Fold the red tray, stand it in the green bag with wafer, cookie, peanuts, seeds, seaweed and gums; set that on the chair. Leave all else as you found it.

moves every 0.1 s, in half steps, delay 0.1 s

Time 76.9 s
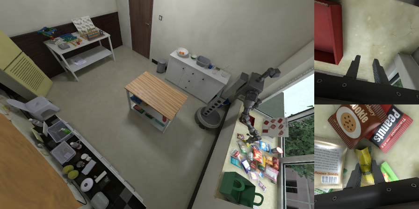C557 R903890351500600500577500563017e866815416 L989866493523595480559503581032e921828553

hold
hold
R500500500500500500497
hold
hold
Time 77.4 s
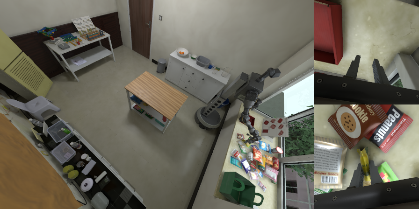C557 R903891351500600500577500563013e866815416 L989866493523595480559503581032e921828553

hold
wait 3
R499500502500500500497
hold
R500498500
R501498498500500500497
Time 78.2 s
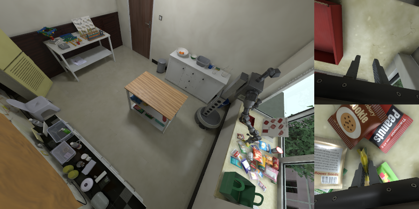C557 R903891351500600500577500563011e866815416 L989866493523595480559503581032e921828553

hold
hold
R500500500500500500497
hold
R500498500
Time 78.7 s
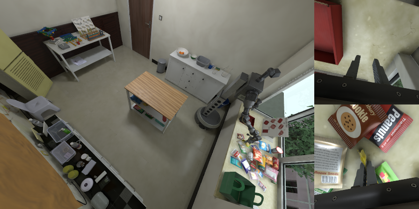C557 R903890351500600500577500563004e866815416 L989866493523595480559503581032e921828553

R499496502
R499496502
R499488502500500500507
R500476500
R501460498499500498500
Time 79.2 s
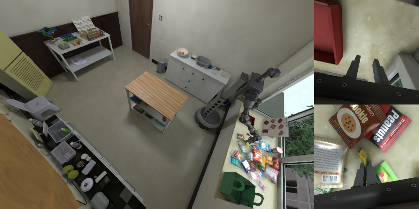C557 R903889351500600500577500564004e865816416 L989866493523595480559503581032e921828553

R501440498495500496507
R501428498493500496500
R500426500491500493500
R501442498
hold
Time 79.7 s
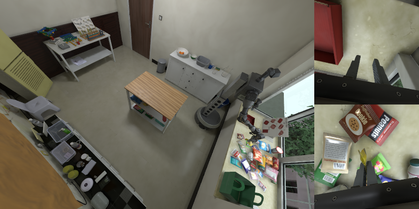C557 R903872351504600494577500563004e859818419 L989866493523595480559503581032e921828553

R500494500500500500500
hold
R500500500
hold
hold
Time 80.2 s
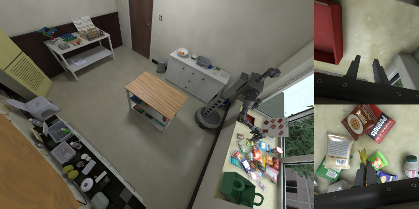C557 R903871351504600494577500563004e859818418 L989866493523595480559503581032e921828553

hold
hold
hold
hold
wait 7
Re493502504
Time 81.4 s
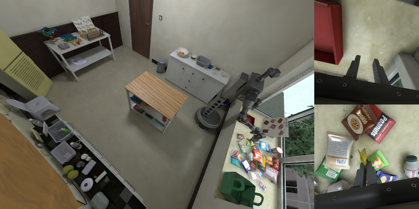C557 R903871351504600494577500564004e859818418 L989866493523595480559503581032e921828553

hold
hold
hold
R529480545487496488500
R556464590476490475500
